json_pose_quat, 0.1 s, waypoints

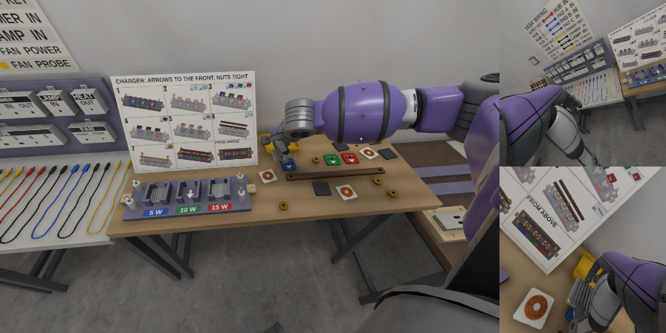R 471 -356 63, -10 -11 -99, 95 -32 -6, 28, tips 17 17 107, 17 76 108, 6 45 65, -10 42 58. L 240 360 377, 0 0 -100, -100 0 0, 96, tips 15 12 123, 21 -106 124, 4 -106 125, -13 -107 122. Base. Head -32 49. Camera 148 -41 503, 56 -35 -75, -53 -85 0
{"right": {"position": [0.471, -0.356, 0.063], "rotation": [0.015, 0.808, 0.585, -0.070], "gripper": 0.028, "thumb": [0.017, 0.017, 0.107], "index": [0.017, 0.076, 0.108], "middle": [0.006, 0.045, 0.065], "ring": [-0.010, 0.042, 0.058]}, "left": {"position": [0.240, 0.360, 0.377], "rotation": [0.000, -0.707, 0.707, 0.000], "gripper": 0.096, "thumb": [0.015, 0.012, 0.123], "index": [0.021, -0.106, 0.124], "middle": [0.004, -0.106, 0.125], "ring": [-0.013, -0.107, 0.122]}, "base": [0.000, 0.000, 0.000], "head": [-0.554, 0.850]}

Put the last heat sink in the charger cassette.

{"right": {"position": [0.466, -0.306, 0.073], "rotation": [0.016, 0.801, 0.595, -0.064], "gripper": 0.013, "thumb": [0.017, 0.029, 0.104], "index": [0.018, 0.064, 0.104], "ring": [-0.010, 0.043, 0.057]}, "head": [-0.552, 0.848]}
